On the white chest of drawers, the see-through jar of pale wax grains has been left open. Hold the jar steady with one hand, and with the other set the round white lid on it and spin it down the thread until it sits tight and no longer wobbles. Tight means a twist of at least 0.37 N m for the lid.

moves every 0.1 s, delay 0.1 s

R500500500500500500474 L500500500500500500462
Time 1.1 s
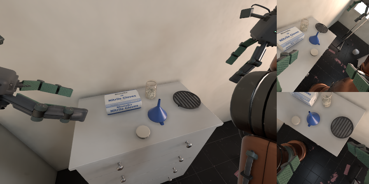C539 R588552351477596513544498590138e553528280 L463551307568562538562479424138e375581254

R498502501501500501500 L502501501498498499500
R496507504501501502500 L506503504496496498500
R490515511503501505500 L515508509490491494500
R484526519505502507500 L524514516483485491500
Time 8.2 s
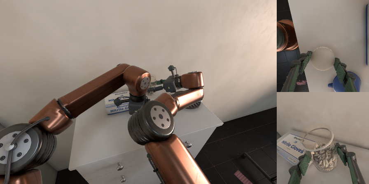C539 R519605399427551547554499584074e508564299 L499618339500600500512500599071e432569286

R477480435499485500500e487476465 L472475494
R477488433499485499500e483484466 L472476493
R476495432499485500500e481489467 L471476493
R476502432499485500500e480493468 L471477492
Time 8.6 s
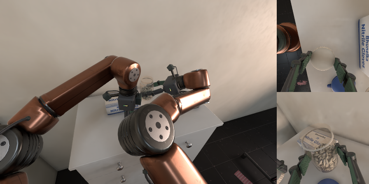C539 R512598377421551534540499592074e503557287 L490610337500600500512500599071e425565282

R476509432499485500500e480497469 L472477491
R477516434500486500500e480501471 L472478491
R478524437500486501500e482502474 L472478491
R480532443500487501500e486501479 L473476491e486484481
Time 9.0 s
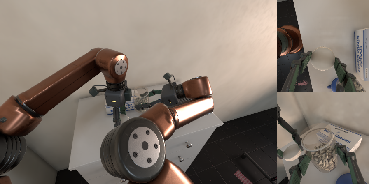C539 R504602355417551522525499597074e496557276 L480602335500600500512500599071e419562278

R484539452499488501500e489503486 L475474490e488482481
R488541463e491507493 L485476493e496484486
R492540476499495500500e491512500 L502480498
R495534486e493512503 L519487504
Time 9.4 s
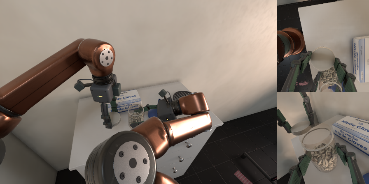C538 R499614340414550512514500599074e492559272 L473594332500600500512500599071e417557273

R499525493 L530494507
R500514497 L535500508
L536503508
R500502499 L535505507
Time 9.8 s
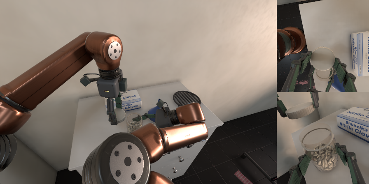C539 R498622337414550511512500599074e491561273 L482592334500600499512501599071e427557276

L533506507
L529506506
L524505505
L518504504
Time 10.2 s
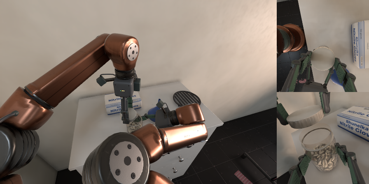C539 R498622338414550511513500599074e491561273 L493594337500600500512501599071e436558279

L512502503
L507501502
hold
hold
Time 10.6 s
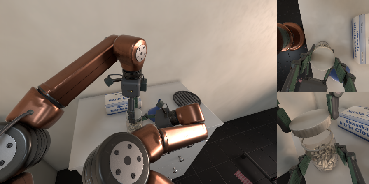C539 R498622338414550511513500599074e491561274 L497595338500600500512500599071e439558280

hold
hold
L501502499
L502505498
L502508498
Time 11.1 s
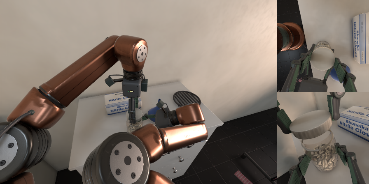C539 R498622338414550511513500599074e491561274 L497596338500600500512500599071e439558280

L501510499
L500510500
L500510500
L500508499
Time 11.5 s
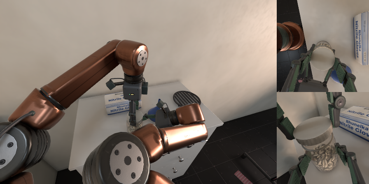C539 R498622338414550511512500599074e491561274 L498599338500600500512500599071e438559281

L500508500
L500507500
hold
hold
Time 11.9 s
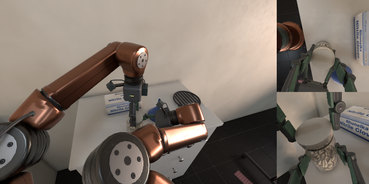C538 R498622338414550511513500599074e491561274 L498600338500600500512500599071e437560281

hold
hold
hold
L500499500500500500500
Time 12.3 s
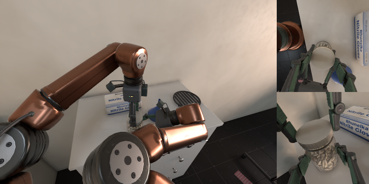C539 R498622338414550511513500599074e491561274 L498600338500600500512500599071e436560281

L499496500500500498500
L498495500499500496500
L498494500499500494500
L498497500499500493500
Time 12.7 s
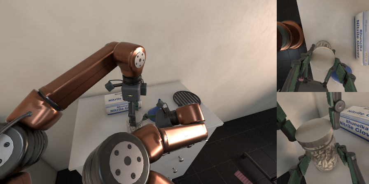C539 R498622338414550511512500599074e491561273 L497599338504600499512500599071e435560281

L499499500499500493500
L499502499
L499503499
L500505499500500499500
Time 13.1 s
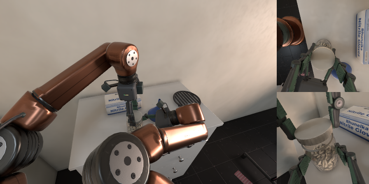C539 R498622337414550511512500599074e491561273 L497599338510599499512500599071e431562281

L500505500
L500503500
hold
hold
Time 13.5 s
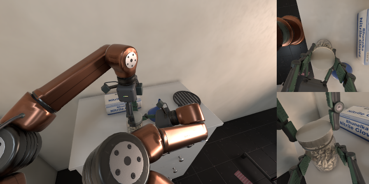C539 R498622338414550511512500599074e491561274 L497600338510599499512500599071e430562281

hold
hold
L500501500500506501500
L501501500500515502500
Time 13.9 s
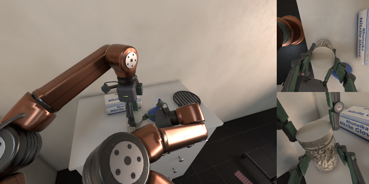C539 R498622338414550511512500599074e491561274 L497600338510599499513500599071e430562282

L501501500501531503500
L502501500502546504500
L501500500502557503500
L501500500501562502500
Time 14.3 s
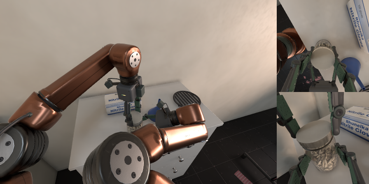C539 R498622337414550511513500599074e491561274 L497601338505600496555500584071e434564283

L501500500501564500500
L501500499500565500500e510499500
L501500499501565500500
L501500499500565500500e508492495
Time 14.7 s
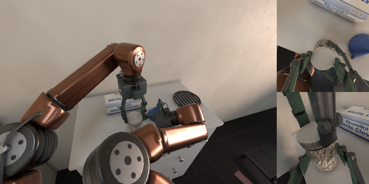C539 R498622337414550511513500599074e491561274 L497601338501600494597500524071e438564284

L501500499500565500500
L500500499500565500500
L501500499500565500500e504494496
L500500499500565500500
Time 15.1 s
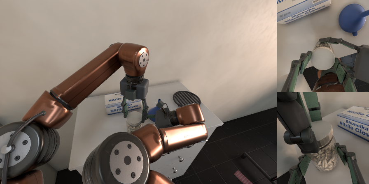C539 R498622338414550511513500599074e491561274 L497601338497600495588500452071e440563283

L500500499500565500500
L500500499499565500500e499499499
L500500499499565500500
L500500499499565500500
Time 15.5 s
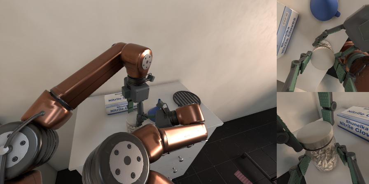C539 R498622338414550511513500599074e491561274 L497601338494600499531501405071e440562283

L500500499499565500500e494496496
L500500499499565500500
L500500499499564500500
L500500499499564500500
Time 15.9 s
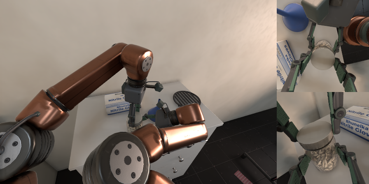C539 R498622338414550511513500599074e491561274 L498601337495600503458501409071e437561282

L499500499499565500500
L499500499499564500500
L499500499498561500500
L499500499498557500500
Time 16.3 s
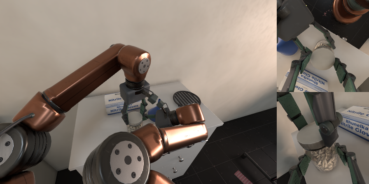C539 R498622338414550511513501599074e491561274 L497601337498600506408501461071e434564283

L500500500499549501500e495505501
L500500500499540501500
L500500499500529501500
L500500499500521501500
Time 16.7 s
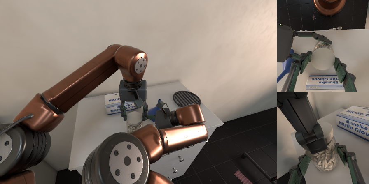C539 R498622338414550512514500599074e491561273 L497601337501600505400500508071e432565284

L500500499500513501500
L500500500500508501500
L500500500500505501500
hold
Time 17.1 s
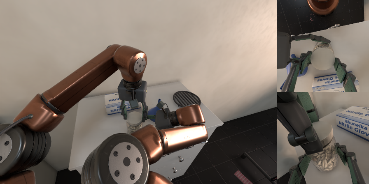C539 R498622338414550512515500599074e491561273 L497601337501600505402500518071e432566284

hold
hold
L500500499501505501500
L500500499501508501500
L500500499500509501500
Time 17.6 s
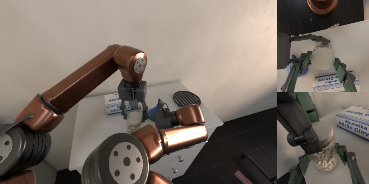C539 R498622338414550513515500599074e491561273 L497601337501600505402500520071e432566284

L499500499500509501500
hold
hold
hold
